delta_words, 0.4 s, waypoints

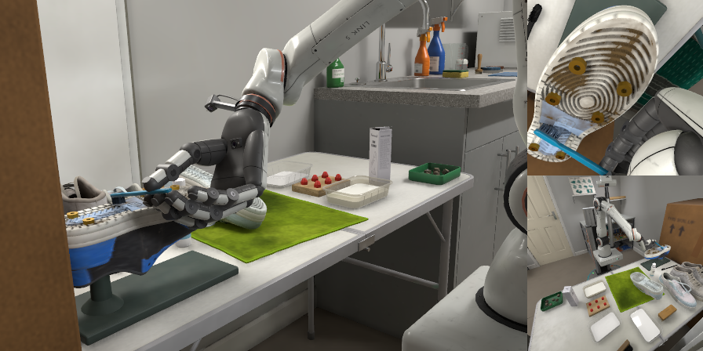R -146 188 666, -69 1 -72, 19 97 -17, 0, tips 21 54 176, 30 74 177, 6 75 178, -17 75 174, -39 74 155. Base. Camera 1072, -1 24 97, 100 3 0

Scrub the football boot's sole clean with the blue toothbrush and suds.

R right 18 down 15 near 17 tipaway 5 tipleft 6t505543479i497472486m500493497r501489495l500501500 B500500500
